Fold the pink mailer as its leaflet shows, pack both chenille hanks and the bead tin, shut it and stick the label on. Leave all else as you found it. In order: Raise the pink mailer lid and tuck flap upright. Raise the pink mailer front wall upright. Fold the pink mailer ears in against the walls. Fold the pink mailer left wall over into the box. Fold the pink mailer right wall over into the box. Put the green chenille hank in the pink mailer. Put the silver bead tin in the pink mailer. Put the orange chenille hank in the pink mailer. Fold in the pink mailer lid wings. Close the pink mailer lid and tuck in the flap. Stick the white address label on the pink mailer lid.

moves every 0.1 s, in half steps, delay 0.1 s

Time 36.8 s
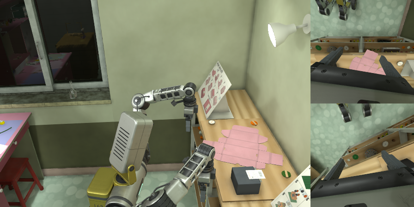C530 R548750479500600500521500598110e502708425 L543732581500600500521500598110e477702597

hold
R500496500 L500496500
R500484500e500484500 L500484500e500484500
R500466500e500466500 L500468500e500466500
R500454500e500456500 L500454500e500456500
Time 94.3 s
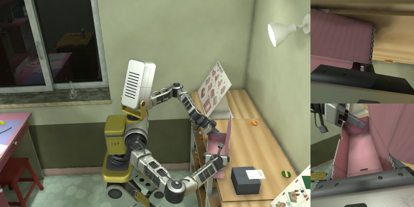C530 R580777570519547586598500479110e517745474 L596773606574566485522497598009e532729682

L501556502505498503508
L501556502
hold
hold
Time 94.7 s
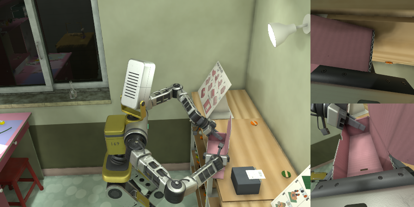C530 R580777570519547587598500479110e517745474 L596776606573566485522498598010e532731682

hold
hold
hold
R503502500500502500495 L503518500502498499490
R503500503500500500500 L503502503497496500500
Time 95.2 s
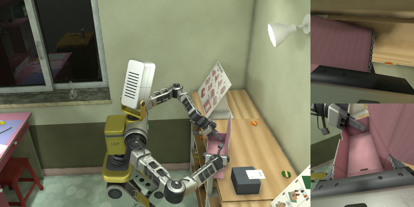C530 R580777570519547587598500479110e517745474 L596776606572567485522498598009e532731682

R505498514498498501500 L502496514496494498500
R508494530498494501500 L499492533499492498500
R511492549500490500500 L498488552499490498500
R516492561500488500500 L499490565499486498500
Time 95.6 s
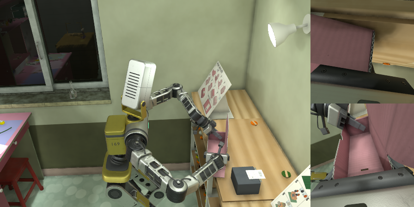C530 R581777573516547587598500481106e519745476 L596776610572568486518500598009e530731684

R520496565501486502500 L502494570499486498500
R524500564501486502500 L507498568500484497500
R530504562500486500500 L511502565502484499500
R533506559500488500500 L514504562502486499500
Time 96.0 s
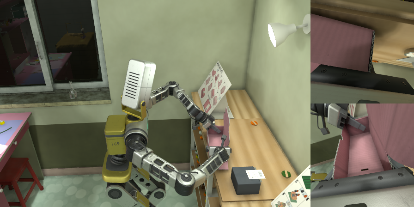C530 R585776586507547588600500492106e529747488 L596775624574567494508500600009e524730692

R528510547501490502500 L515508551500488500500
R523512533500492503500 L512510535500490500500
R513508515 L507506517
hold
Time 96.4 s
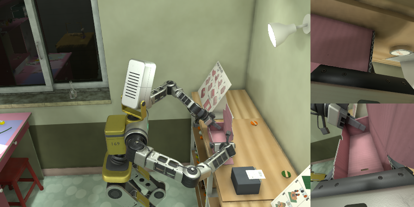C530 R591777596499547589600500501106e537749501 L599776635574568500499500600009e521731696

hold
R500502500500502500504
hold
R500502494
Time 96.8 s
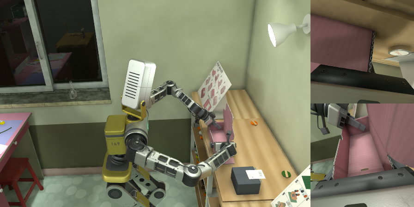C530 R592778597499547588600500501110e537749502 L599776636574567501499500600009e520732697

R501496462e492488475
R501490435497500500500e483482459
R502492442482500495500e488468468
R502498469467502492500
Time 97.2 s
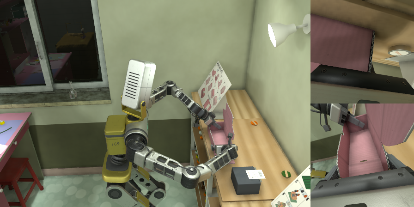C530 R592777590500547588600500500110e535747497 L599776636574567501499500600009e520732697

R501502483458504492500
R501502483455504491500
R503502482455502491500
R503500482457502490500
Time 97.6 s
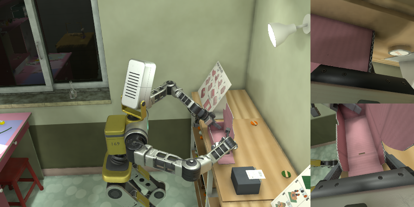C530 R592777584506573568600493499110e536735496 L599776636574567501499500600009e520732696

R503500482457502490500
R503498482458504492473
R501500492475502495500
R497504500492500499460
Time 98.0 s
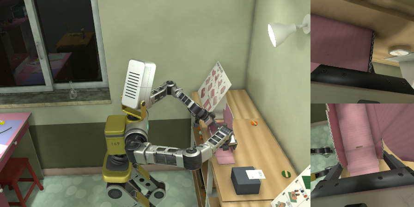C530 R593777580512589543599486501096e538724502 L599776636574567501498500600009e521732696

R498506507500500500490
R499502517500500500490
R498502528500500500490
R499500533500500500490
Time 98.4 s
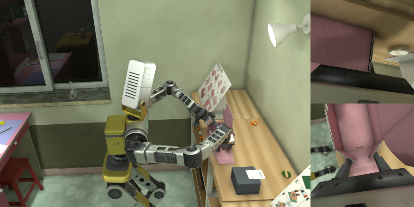C530 R593777582513590542599486501061e538723504 L599776636574567501498500600009e520732696

R498500537503498500467
R499500541503498500477
R500500537
R501500534500500500525
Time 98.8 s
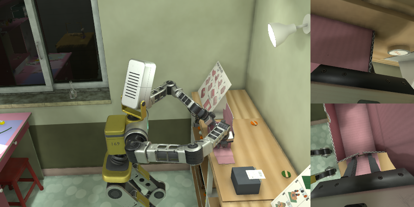C530 R592777589512590542599486501033e540723509 L599776636574567501498500600009e520732697

R499500530
R497500524502500499516
R497500518
R498500513
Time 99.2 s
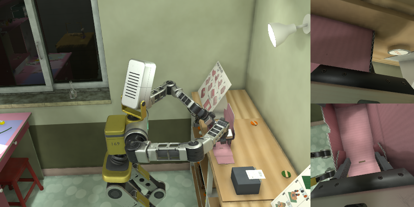C530 R593777593513590541599486501073e542722513 L599776636574567501499499600009e520732697

hold
R496500511503500500490
R496500517503500500490
R499498520500500500460
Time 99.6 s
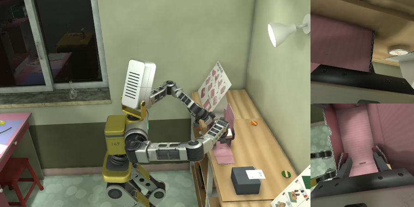C530 R592777595512590542599486500062e542723514 L599776636574567501499500600009e520732697

R501490528500498500460
R501480534500500500460 L502502499
R500464521500500500490
R500448500500500500489e494470502
